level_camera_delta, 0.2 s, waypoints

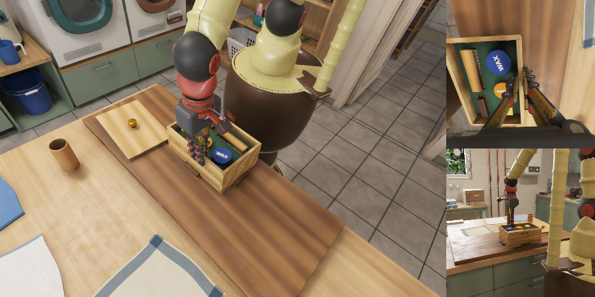R -20 511 418, 4 100 2, -70 4 -71, 8. Camera 1505, 6 76 65, 100 -8 0

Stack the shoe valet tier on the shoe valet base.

R500502500502500499493
